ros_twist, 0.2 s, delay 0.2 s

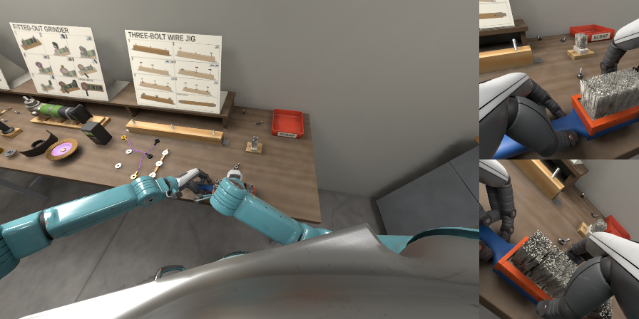R 365 -52 34, 0 0 -100, 92 -39 0, 51, tips 15 14 124, 21 81 126, 4 81 125. L 408 39 13, -24 -57 -79, -92 39 -1, 11, tips 17 -27 124, 16 -63 125, 7 -44 71. Base. Head -13 54. Camera 113 -16 583, 57 -13 -81, -23 -97 0

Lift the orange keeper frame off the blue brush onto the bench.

right_twist: {linear: {x: -0.001, y: 0.000, z: 0.027}, angular: {x: 0.00, y: 0.00, z: 0.00}}
right_gripper: {position: 0.037}
right_thumb: {thumb_x: 0.000, thumb_y: 0.000, thumb_z: 0.000}
right_index: {index_x: 0.000, index_y: 0.000, index_z: 0.000}
right_middle: {middle_x: 0.000, middle_y: 0.000, middle_z: 0.000}
left_twist: {linear: {x: 0.000, y: 0.000, z: 0.000}, angular: {x: 0.00, y: 0.00, z: 0.00}}
left_gripper: {position: 0.000}
left_thumb: {thumb_x: 0.000, thumb_y: 0.000, thumb_z: 0.000}
left_index: {index_x: 0.000, index_y: 0.000, index_z: 0.000}
left_middle: {middle_x: 0.000, middle_y: 0.000, middle_z: -0.011}
cmd_vel: {linear: {x: 0.000, y: 0.000}, angular: {z: 0.00}}
head: {pan: 0.00, tilt: 0.00}
